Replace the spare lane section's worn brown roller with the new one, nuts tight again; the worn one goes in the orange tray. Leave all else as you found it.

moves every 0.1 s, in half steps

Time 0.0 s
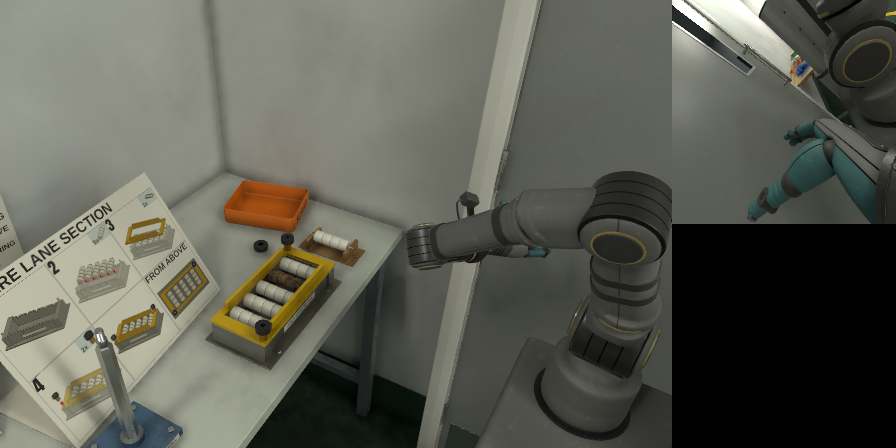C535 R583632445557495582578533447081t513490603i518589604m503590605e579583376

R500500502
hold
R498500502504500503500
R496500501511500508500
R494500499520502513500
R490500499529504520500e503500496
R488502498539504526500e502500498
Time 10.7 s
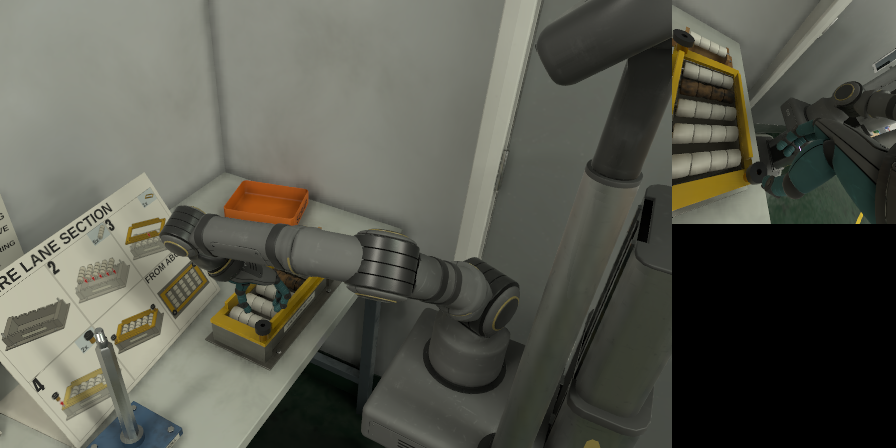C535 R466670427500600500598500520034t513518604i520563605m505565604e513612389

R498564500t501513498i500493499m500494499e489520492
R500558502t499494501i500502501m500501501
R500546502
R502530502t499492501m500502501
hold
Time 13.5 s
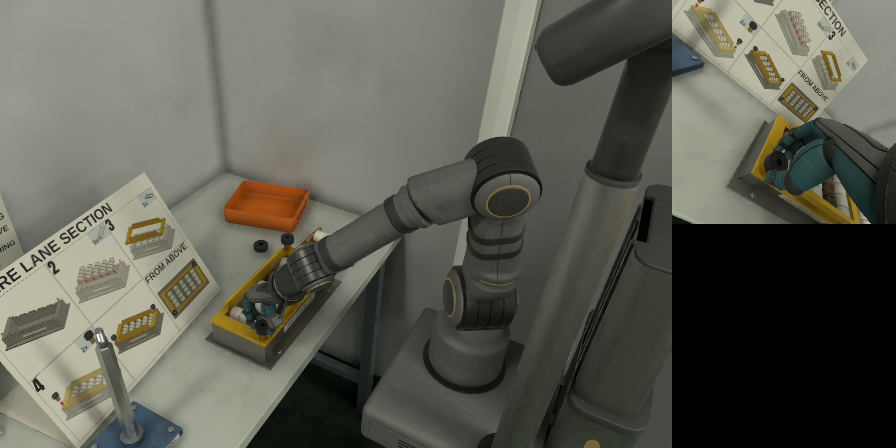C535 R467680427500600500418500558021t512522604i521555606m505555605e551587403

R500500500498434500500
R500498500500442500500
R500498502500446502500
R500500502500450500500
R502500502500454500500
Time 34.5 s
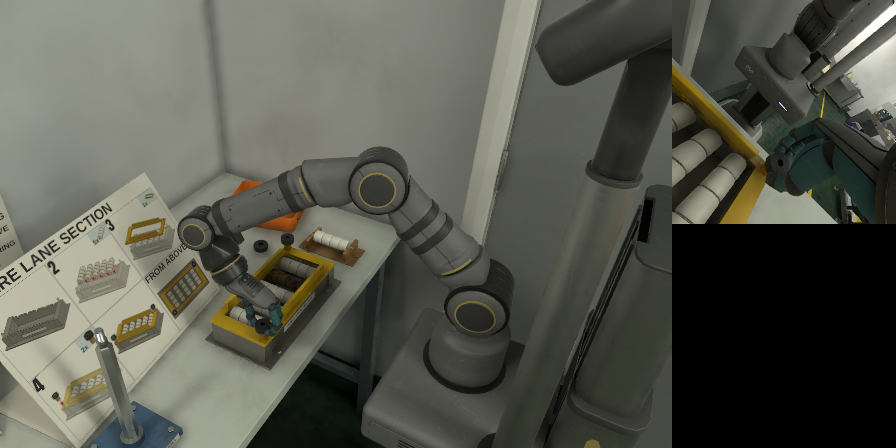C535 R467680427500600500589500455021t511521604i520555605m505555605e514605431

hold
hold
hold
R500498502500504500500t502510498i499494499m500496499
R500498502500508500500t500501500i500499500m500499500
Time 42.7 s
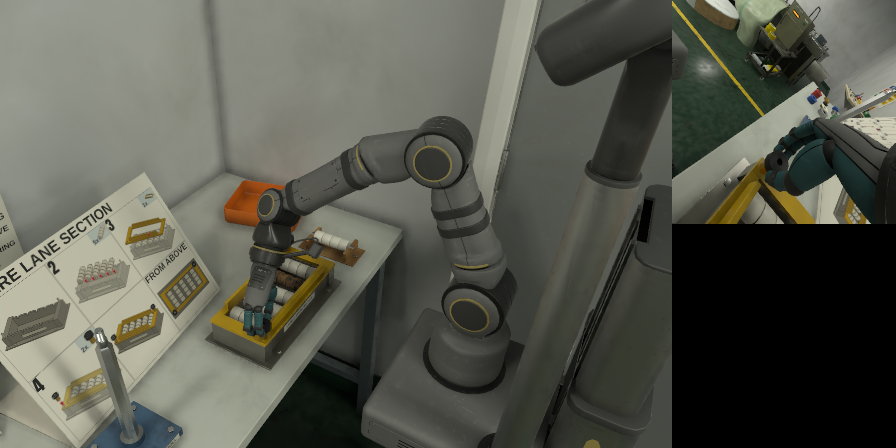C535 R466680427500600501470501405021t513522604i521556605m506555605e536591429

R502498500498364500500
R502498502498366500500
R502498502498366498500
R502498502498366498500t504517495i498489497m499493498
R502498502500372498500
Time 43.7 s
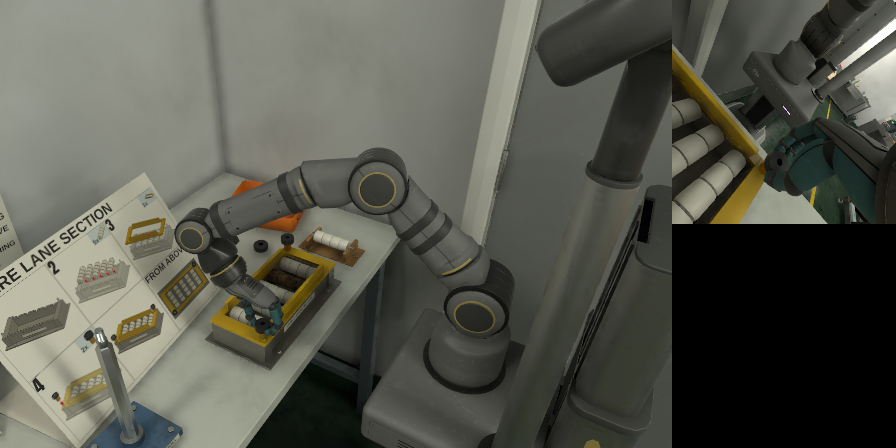C535 R467680426500600500591500459021t514521604i520555605m505554605e514605432

hold
Rt502515496i498490497m500495498
R499498504500508500500t501506499i499496499m500498499
R499498504498518500500t500499500i500501500m500501500
R499498504498530500500t500499500m500501500
R499498504498550500500t500498500i500502500m500502500
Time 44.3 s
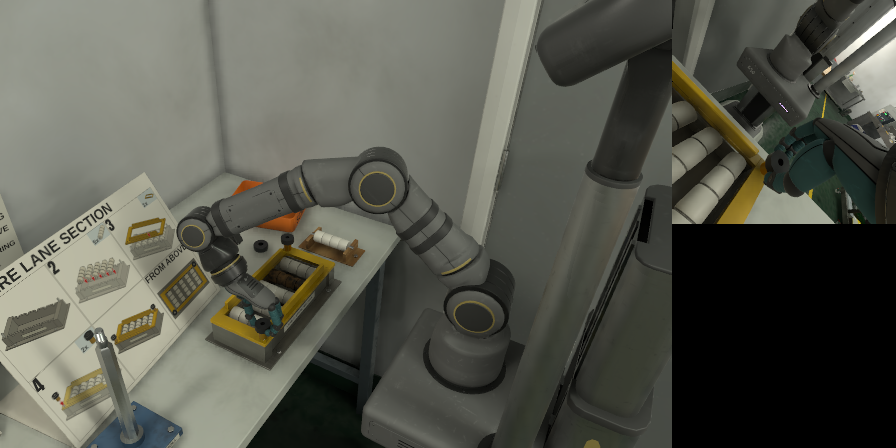C535 R467680426500600500587500451025t513519604i520557605m505556605e515605432

R500496502500570500500t501498500i500502500m500502500
R502494502500596500500t501496500i500505500m500505500
R500494502500616500500t500496500i500505500m500506500
R502496502498630500500t500498500
R500496502498634500500t499499500
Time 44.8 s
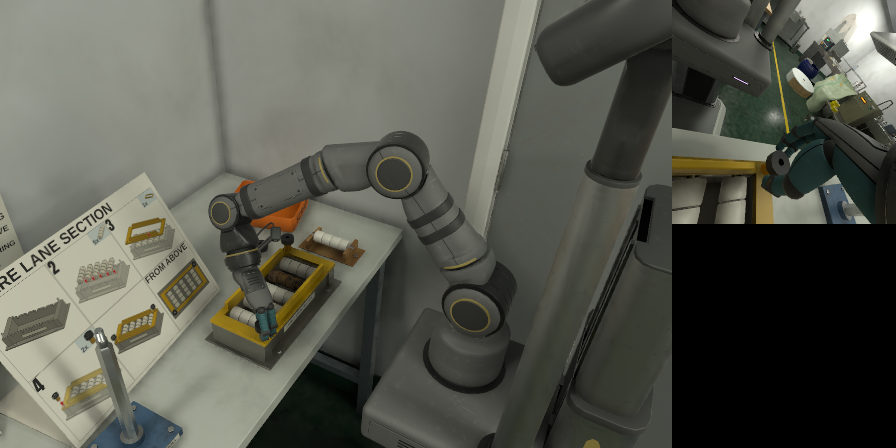C535 R467680427500600500531500405035t513515604i520563605m505563605e522600435

R500496502498636502500
R500496502500636502500
R500496502500636500500m501500500
R502496502500636500500
R502496502498634500500
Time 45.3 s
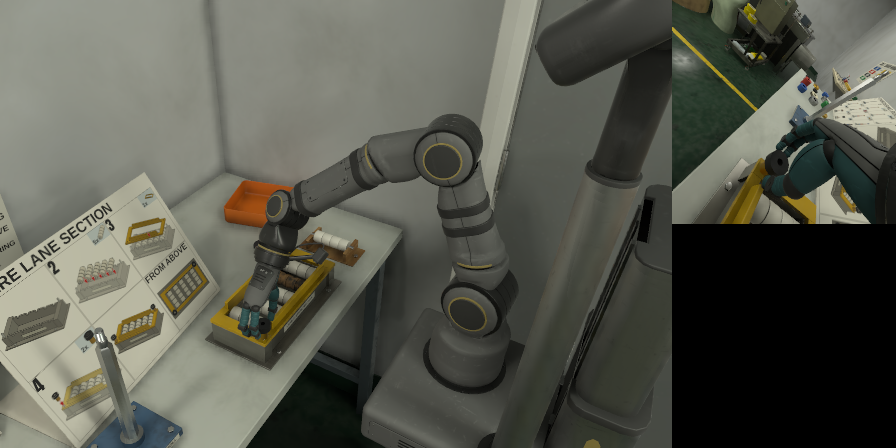C535 R466679427501600500438501421036t513515604i520563605m506563605e539589428

R502498502500632502500
R502498502500618502500
R500500500500604500500
R500500502500592500500
R500500502500578500500
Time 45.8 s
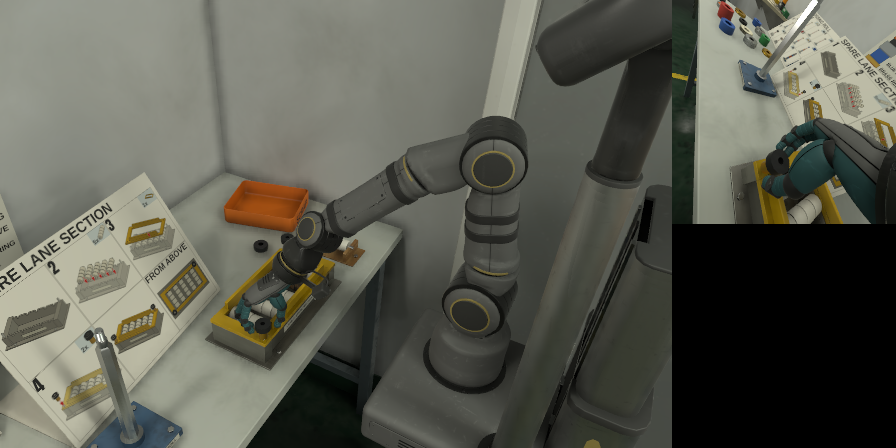C535 R467680427501600500401501490036t513515604i520563605m506563605e552586418

R498498500502566502500
R498496500500556502500
R496496499500552502500
R498496502498552502500e497504449
R498496502500562500500
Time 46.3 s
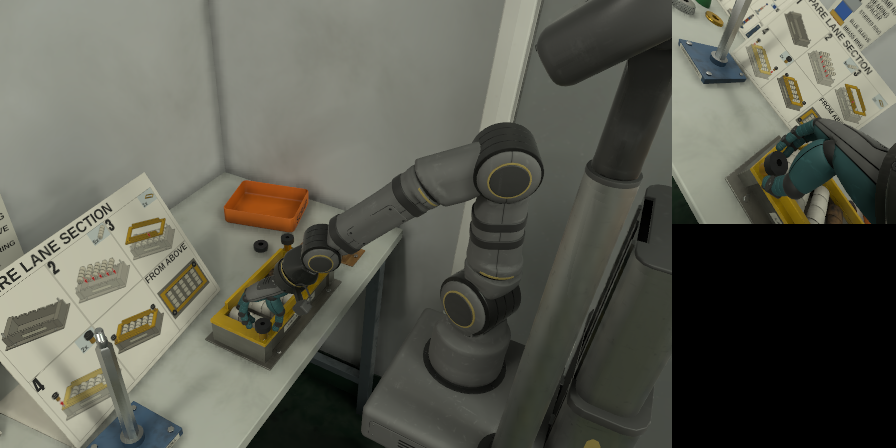C535 R466679427499600499405499530036t513515604i520563605m506563605e555585412

R500498502500576500500
R500502500500588498500
R500504500500604500500e464550368
R500504500500618500500
R500504500500628500500
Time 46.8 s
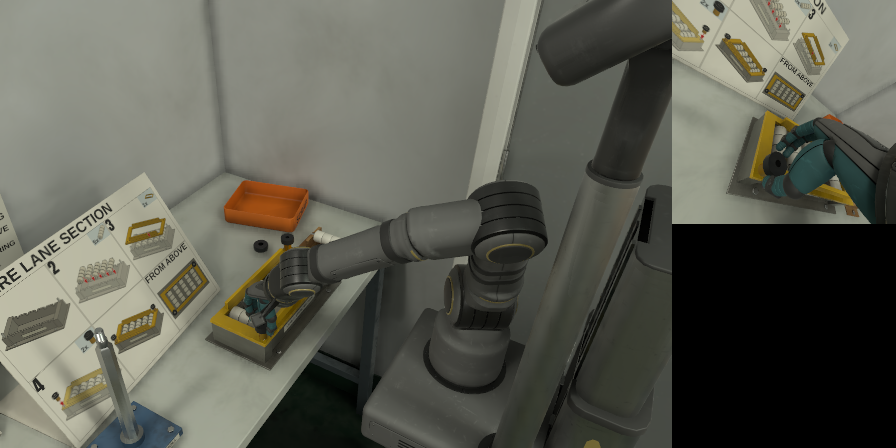C535 R467679427500600500447500585036t513515604i520563605m506563605e550593387

R500502500500632500500
R500502500498634500500
R502502500498634500500
R502502502498634500500
R500500502498634498500e393568513
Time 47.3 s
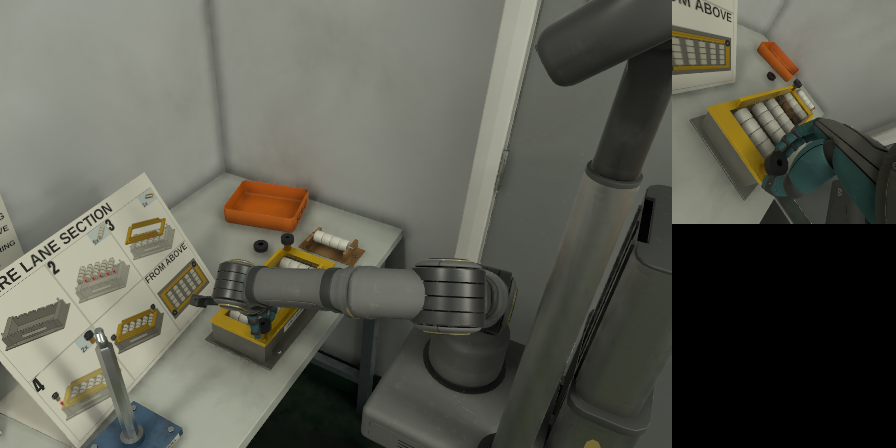C535 R467680427499600500548500588036t513515604i520563605m506563605e527613373

R500498502498634498500e395554540
R500498502498634498500
R500496502498620500500e421532557
R500496502498600500500
R500496502498566500500
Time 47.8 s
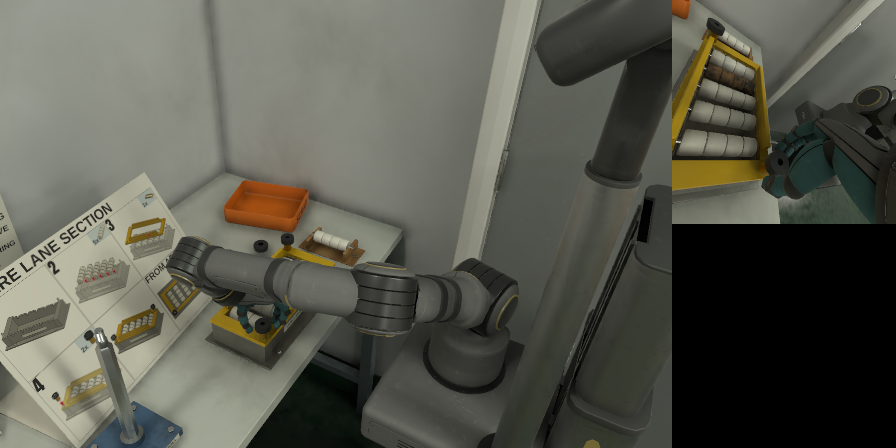C535 R467680426500600500596500530036t513515604i520563605m506563605e513620381

hold
R502498502500512500500
hold
hold
R500498502
Rt500504500i500496500m500496500
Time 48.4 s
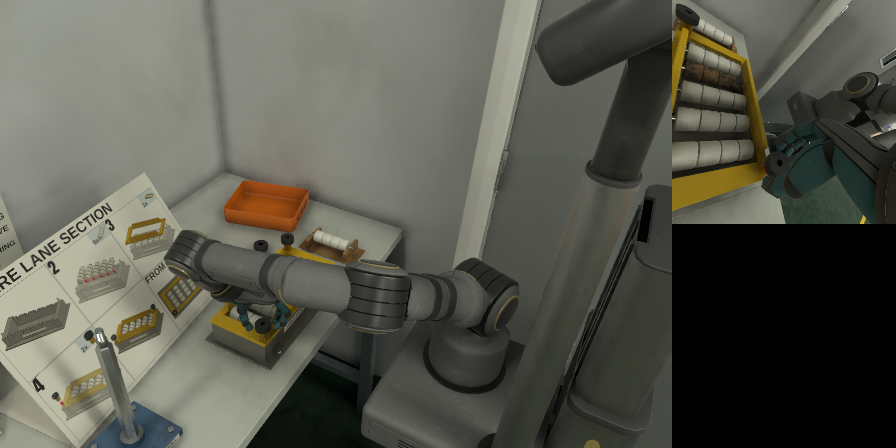C535 R467679427500600500598500520036t513515604i520563605m506563605e510621384

R500498502500496500500t500505500i500495500
R500498502500492500500i500495500
R500498502500482502500t500504500i500495500m500496500
R500500502498466502500i500495500m500496500
R502500502498446500500t500499500i500499500
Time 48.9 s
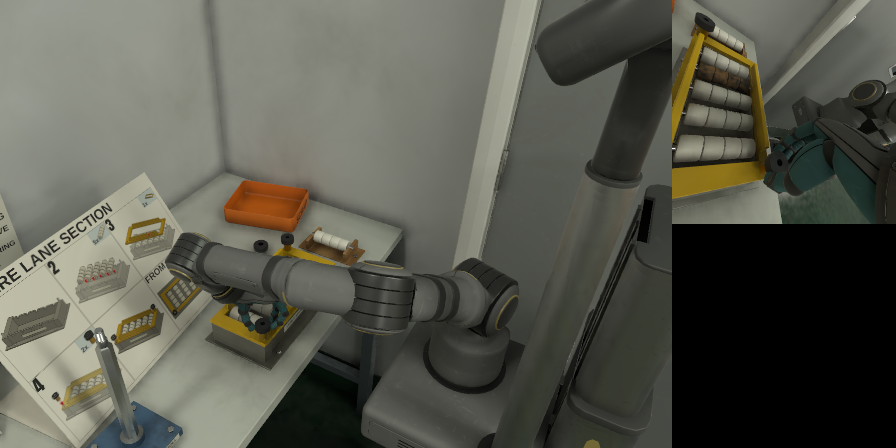C535 R467679427500600500595501532025t513520604i520557606m506558605e512620382

R502500502500424500500t500501500i500498499m499500500e545474466
R500500502502398500500t500509498i499495498m500498499
R500498502502380502500t501516496i499491498m500494498
R500498502502368500500t501518495i499490497m500492497e599440470
R500498502500366500500
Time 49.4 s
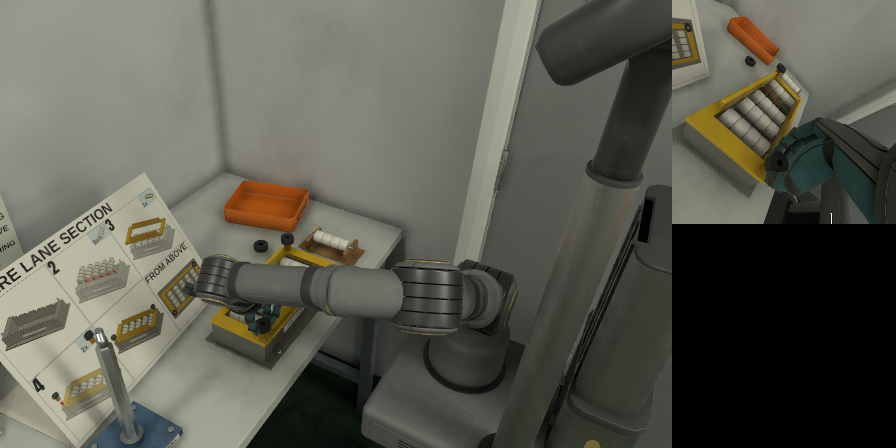C535 R467679427500600500545501589022t512521604i520556605m505556604e525612375

R500498502500366500500t502518495i499490497m500492497
R500498502500366500500m500493498
R500498502502366502500
R500498502502366502500
R500496502502366502500
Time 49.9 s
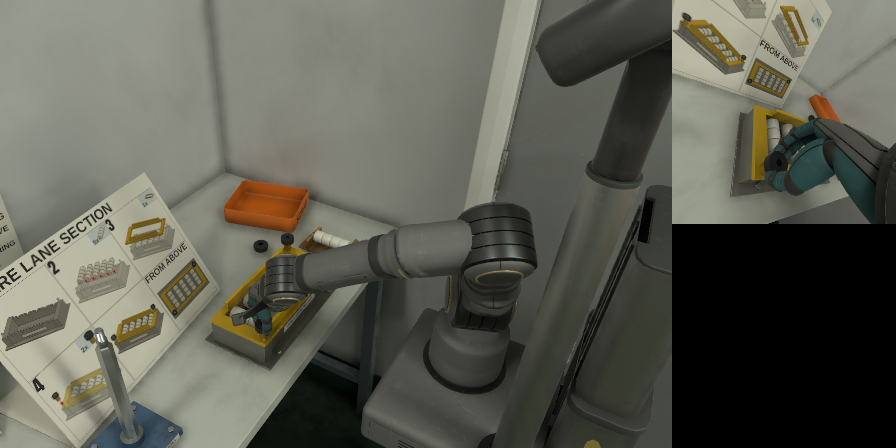C535 R467679427500600500452500588022t513521604i521555605m506556605e546597382

R500498500500374500500
R500498500500394500500
R500498500500416500500
R500498500500430502500
R500500502500436500500
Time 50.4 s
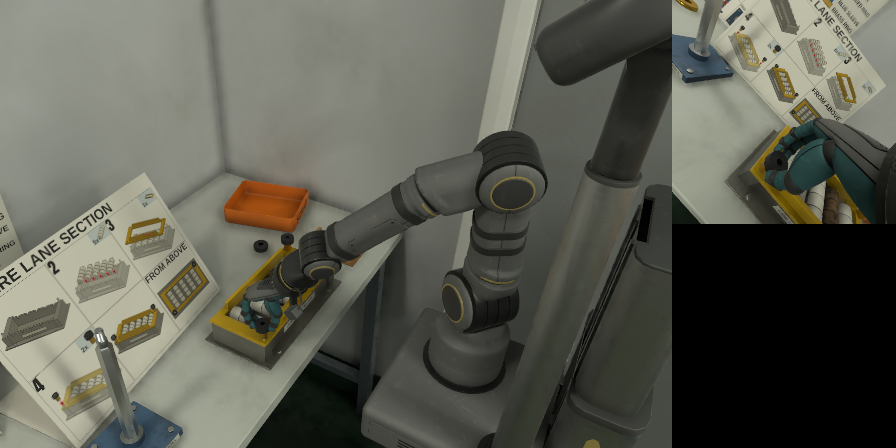C535 R467679426500600500407500536022t512522604i521556605m506557605e554586406

R500500502500440500500
R500500502500444500500
R500500502500448500500
R500500502498448500500
R500498502498444500500t503516495i498488497m499491497
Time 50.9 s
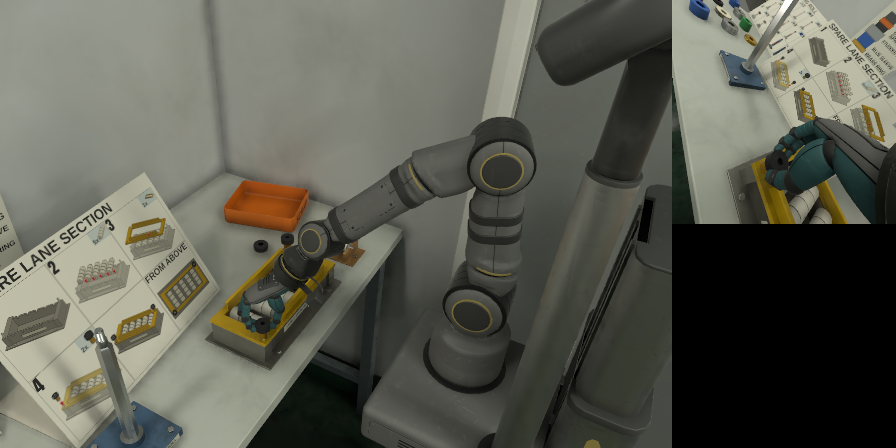C535 R467679427501600501400501496022t513523604i521557605m506557605e554585416

R500498502498422500500
R498498500498396502500
R498498500496374501500
R498498500496366501500
R500498502498364502500
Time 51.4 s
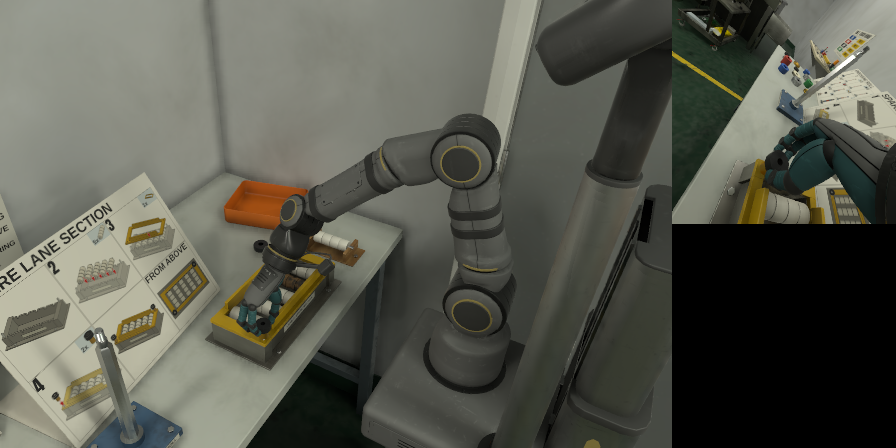C535 R467679426500600501432501427021t513522604i521556605m505556605e544587423

R500498502498364500500
R500498502498364500500
R500498502498366498500
R500498502498366500500
R500498502498366500500
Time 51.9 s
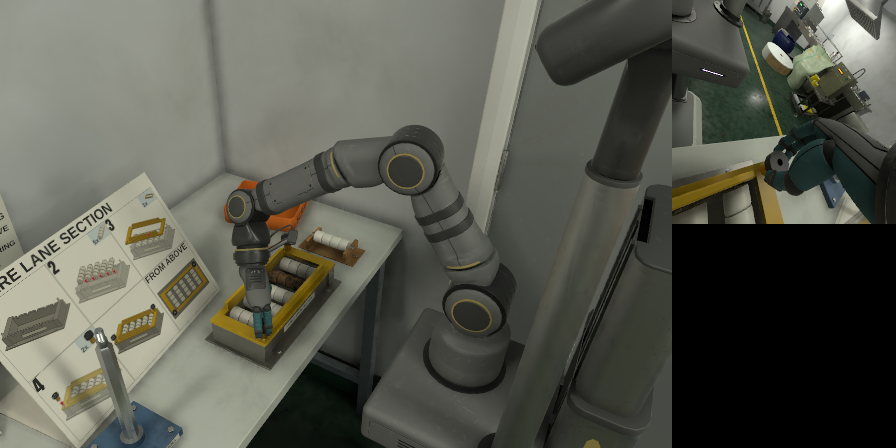C535 R467679426499600500522500402021t513522604i521556605m505555605e526596432

R499498504500364500500
R499498504500368500500t502518495m500494498
R499498504500384498500
R500496502500406498500
R500488502500440498500
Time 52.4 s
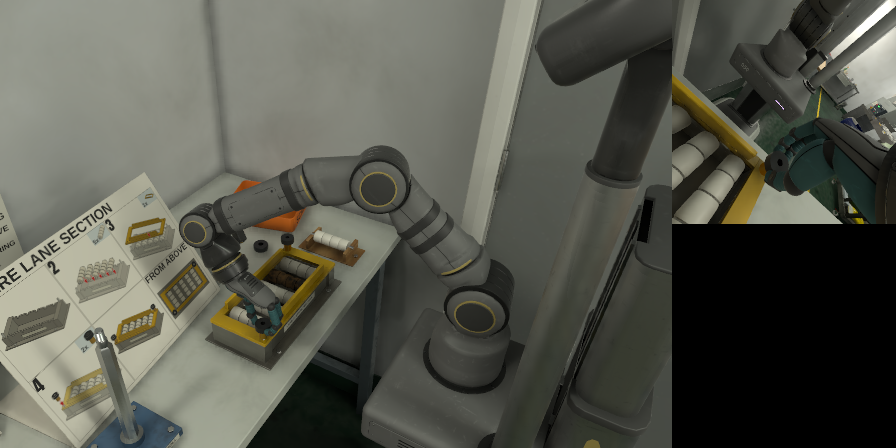C535 R467679426500600500588500452022t513521604i521556605m505555605e515604431

R500482502500470500500
R500474502
R500470502
R500476502
hold
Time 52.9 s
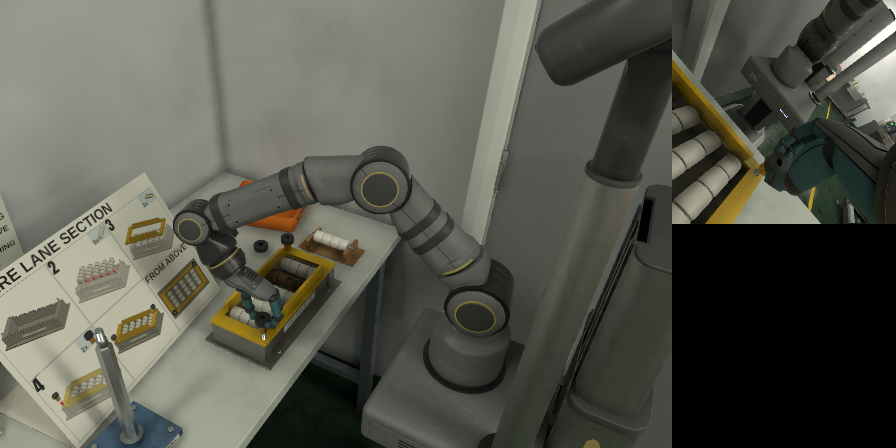C535 R467675427500600500591500459022t513522604i521556605m505555605e515604430

hold
hold
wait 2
R491492493500520500500
R482488483500542500500
R471488474500568500500
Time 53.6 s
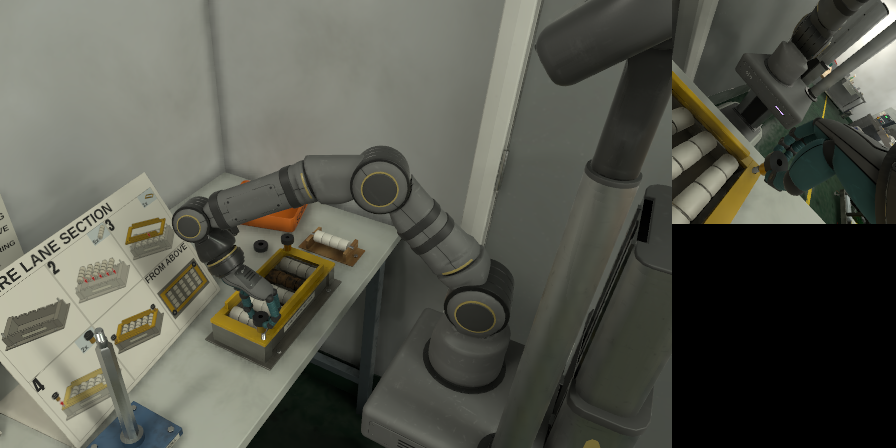C535 R465674425500600500587500451022t513522604i521556605m505555605e515604430

R464492467500586500500
R463496464500598500500
R463498464500604500500
R466502467498606500500
R468506469498606502500
